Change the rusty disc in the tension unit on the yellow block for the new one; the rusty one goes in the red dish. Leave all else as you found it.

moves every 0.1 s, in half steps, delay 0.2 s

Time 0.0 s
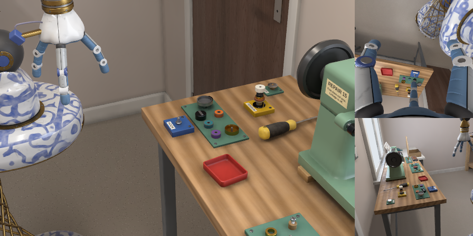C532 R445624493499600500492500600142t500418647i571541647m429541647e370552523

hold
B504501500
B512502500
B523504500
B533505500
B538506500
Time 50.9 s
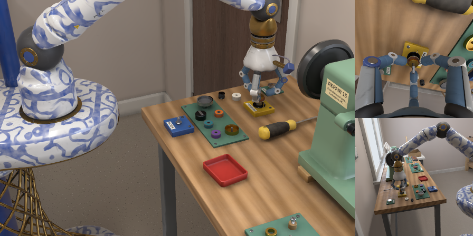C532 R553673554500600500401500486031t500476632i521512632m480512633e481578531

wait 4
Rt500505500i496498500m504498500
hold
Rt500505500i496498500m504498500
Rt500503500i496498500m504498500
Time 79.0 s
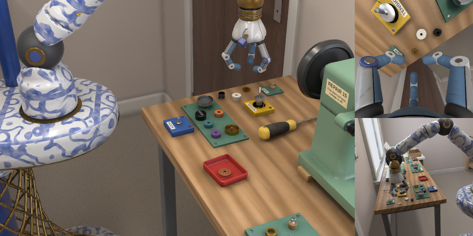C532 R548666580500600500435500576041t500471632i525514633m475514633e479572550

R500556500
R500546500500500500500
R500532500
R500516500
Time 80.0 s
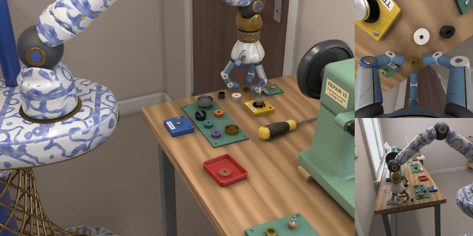C532 R548681581500600500439500579041t500471632i525514633m475514633e484578551

R498504500t500507500i496497499m505497499
R498510500
R498510500i496497500
R500506500t500503500i496498500m504497500
Rt500502500i496498500m504498500
Rt500502500i496498500m504498500
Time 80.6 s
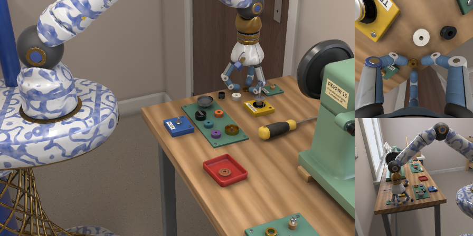C532 R548683581500600500439500579031t500478632i521512632m479512632e484578551

Rt500503500i496498500m504498500
Rt500503500i496498500m504498500
Rt500504500i496498500m504498500
Rt500504500i496498500m504498500
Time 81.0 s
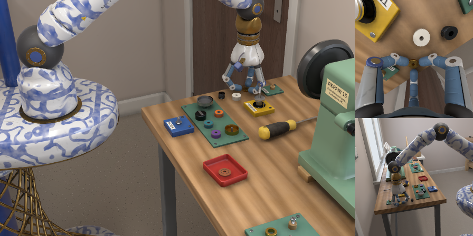C532 R548683581500600500439500579023t500480633i517510632m483510632e484578551

Rt500504500i496498500m504497500
Rt500499500i496497500m500499500
Rt500501498i498498498m503498498
Rt500503497i496497496m505497496
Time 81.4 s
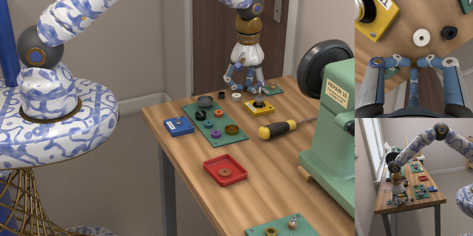C532 R548683581500600500439500579015t500484633i513508633m487508633e484578551

Ri497499497m505498497
R500498498t500503499i497499498m504499498
R498486500
R498468500
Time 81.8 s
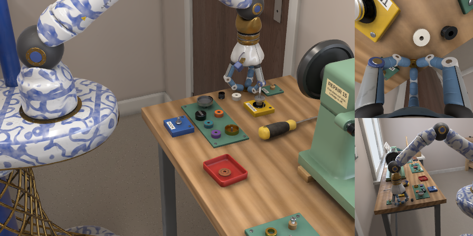C532 R548683581500600500439500579015t500483633i513507633m486507633e484578551

R500446500m504498497
R500428500
R500430496500494500500
R502442492500486500500i496498497
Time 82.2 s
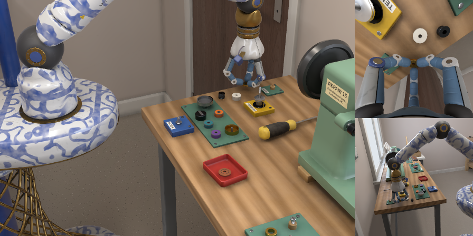C532 R548676581500600500439500579015t500484633i513508633m487508633e482575551

R504456486500476500500t500503498m504497497
R504466480500468500500
R505472474498462500500m505497497
R505478468498462500500
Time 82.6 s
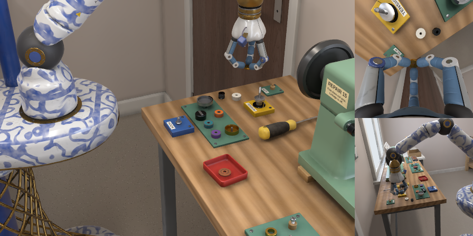C532 R548663579500600500431500572015t500484633i513508633m487508633e478571549

R505486466500462502500
R507490464500462500500
R509496462500462500500
R507498462500462500500
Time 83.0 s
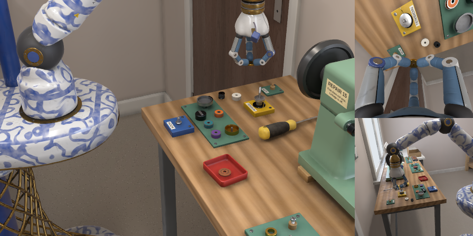C532 R549658573500600500413500550015t500484633i513508633m487508633e477570544

R507500460500462500500
R507500460500462500500
R507500462500462500500
R507500462498464500500
